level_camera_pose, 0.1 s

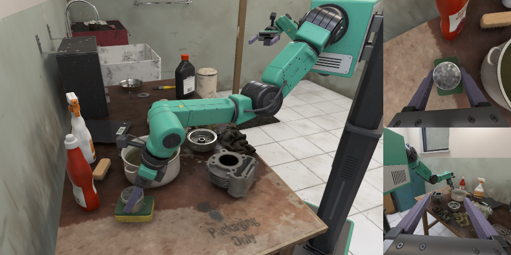R 295 218 1131, -48 7 -87, -87 5 49, 80. L -158 485 491, -46 89 2, 6 1 100, 56. Camera 539, 0 49 87, 100 1 0
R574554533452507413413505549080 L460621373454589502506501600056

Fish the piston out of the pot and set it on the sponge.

L460622373455589502506500600074
